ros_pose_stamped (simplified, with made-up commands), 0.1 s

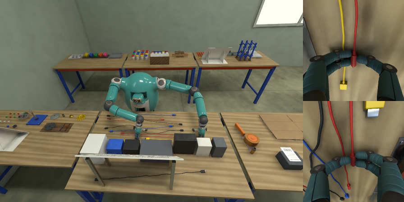R 451 3 862, -1 -20 -98, 100 -1 -1, 8, tips 0 -14 130, 12 12 130, -12 11 131. L 454 586 860, 0 6 -100, -100 1 0, 10, tips 0 15 130, 12 -12 131, -12 -13 131. Base. Camera 1285 230 1966, -78 -7 -63, -5 100 -4
right_pose: {position: {x: 0.4507, y: 0.0028, z: 0.8617}, orientation: {x: 0.706, y: 0.701, z: -0.072, w: 0.067}}
right_gripper: {position: 0.0083}
right_thumb: {thumb_x: 0.0000, thumb_y: -0.0142, thumb_z: 0.1299}
right_index: {index_x: 0.0115, index_y: 0.0119, index_z: 0.1302}
right_middle: {middle_x: -0.0115, middle_y: 0.0106, middle_z: 0.1312}
left_pose: {position: {x: 0.4544, y: 0.5856, z: 0.8604}, orientation: {x: -0.704, y: 0.709, z: 0.019, w: 0.021}}
left_gripper: {position: 0.0098}
left_thumb: {thumb_x: 0.0000, thumb_y: 0.0146, thumb_z: 0.1299}
left_index: {index_x: 0.0115, index_y: -0.0121, index_z: 0.1309}
left_middle: {middle_x: -0.0115, middle_y: -0.0126, middle_z: 0.1307}
base: {forward: 0.0000, left: 0.0000, turn_left: 0.000}

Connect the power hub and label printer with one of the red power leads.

right_pose: {position: {x: 0.4498, y: 0.0023, z: 0.8614}, orientation: {x: 0.706, y: 0.701, z: -0.074, w: 0.067}}
right_gripper: {position: 0.0000}
right_thumb: {thumb_x: 0.0000, thumb_y: 0.0013, thumb_z: 0.1193}
right_index: {index_x: 0.0115, index_y: -0.0005, index_z: 0.1236}
right_middle: {middle_x: -0.0115, middle_y: -0.0028, middle_z: 0.1231}
left_pose: {position: {x: 0.4540, y: 0.5859, z: 0.8611}, orientation: {x: -0.704, y: 0.709, z: 0.021, w: 0.020}}
left_gripper: {position: 0.0000}
left_thumb: {thumb_x: 0.0000, thumb_y: -0.0054, thumb_z: 0.1157}
left_index: {index_x: 0.0115, index_y: 0.0034, index_z: 0.1208}
left_middle: {middle_x: -0.0115, middle_y: 0.0042, middle_z: 0.1206}
base: {forward: -0.0002, left: 0.0001, turn_left: 0.000}
